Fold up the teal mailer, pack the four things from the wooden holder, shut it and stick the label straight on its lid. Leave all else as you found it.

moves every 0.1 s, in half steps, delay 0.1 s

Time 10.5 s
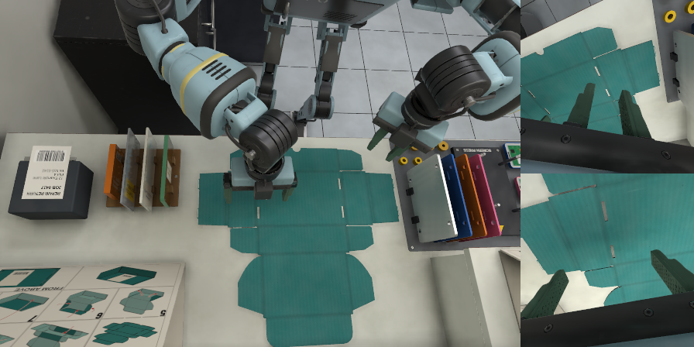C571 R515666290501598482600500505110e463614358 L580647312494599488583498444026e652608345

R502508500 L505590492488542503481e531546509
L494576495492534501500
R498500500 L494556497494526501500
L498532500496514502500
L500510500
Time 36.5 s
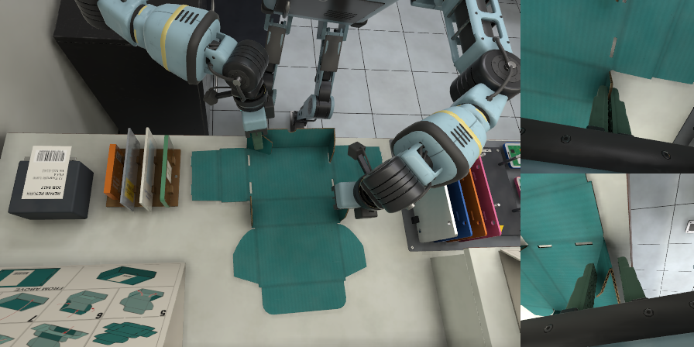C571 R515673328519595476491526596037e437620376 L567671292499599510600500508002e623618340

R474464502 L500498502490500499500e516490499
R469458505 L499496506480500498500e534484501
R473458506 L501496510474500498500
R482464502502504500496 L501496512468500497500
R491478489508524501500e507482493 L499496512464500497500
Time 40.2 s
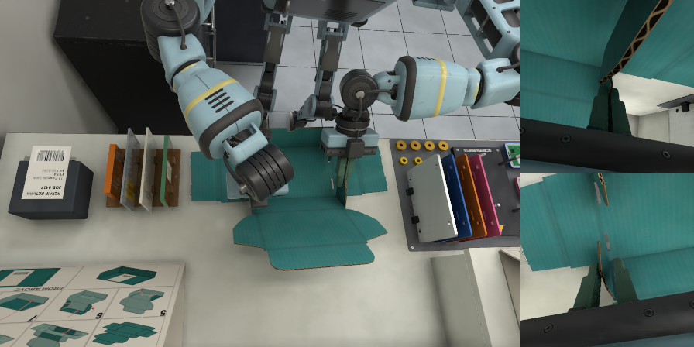C571 R512670295499599513600500510018e473615354 L566669302505572431600501508002e637610341

hold
hold
hold
hold
L500498504494500499520
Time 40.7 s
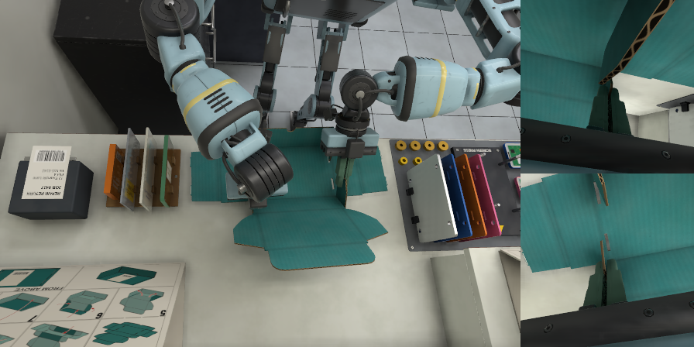C571 R512670295500599514600499509003e473615354 L566670302505572431600501509002e637610341

R500500500498498502500 L499494512490498497528
R500502504492498501500 L498482522488498497500
R499502506480500500500 L495474530486500499520
R497504510472500498500 L493476536486500499500
R497506512470498497500 L493484540486500499507
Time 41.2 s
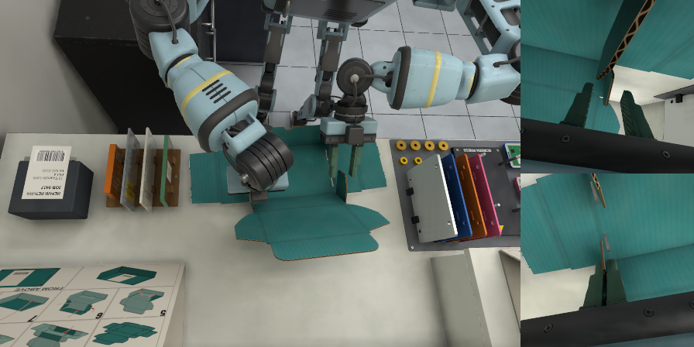C571 R512670296499600504600500509002e469615356 L565665307507565425600500509037e636609341

R497506514466498495500e439496529 L494492542486500499500e474494496
R499506514464500495500e441494533 L494502544486500499500e468498495
R499508514464500497500 L492504545486500499500e466504497
R501508512466498497500 L492510541488500499500
R499510512466498495500 L496526524
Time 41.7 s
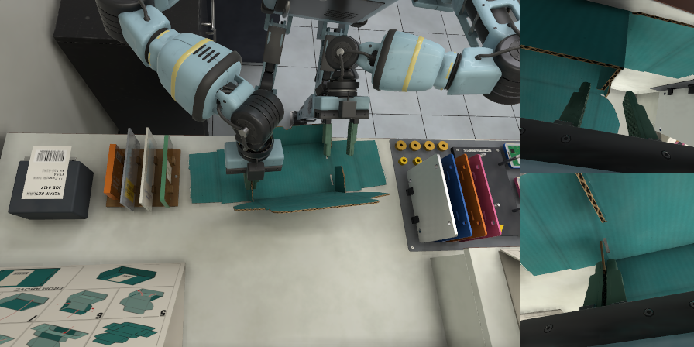C571 R511671300502596471600500509002e453614364 L563664319507555416600501509044e628608341

R499510512468500495500 L499538506
R501508510472500498500 L500536498
R501506506478498498500 L500528498
R500504502488498499500 L500514498
hold
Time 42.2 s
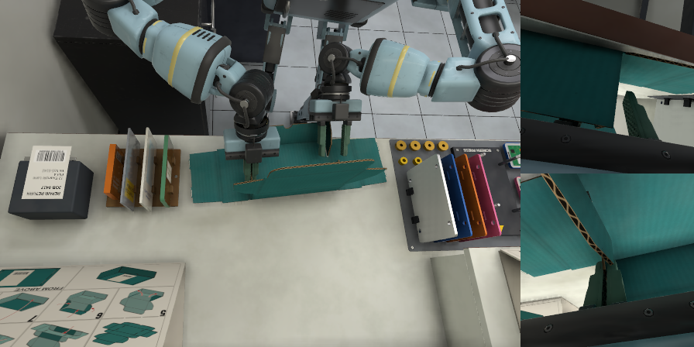C571 R511673302505585448600500510002e444618370 L563673321507553416600500509044e625614340

hold
R502504500497500508500 L498506502500494500500e484504501
R504504500497500514500 L498510502500488500500e476506500
L502506496500492500500e488506501
R500504500499500508500 L507498489
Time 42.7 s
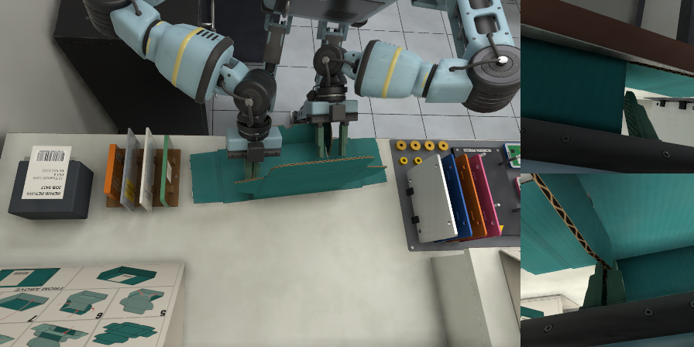C571 R512673302502585447599503510003e445618369 L563674321512553416599500514044e622615340

L509496485
L509496485
L510498483
R498504500 L510498483
hold
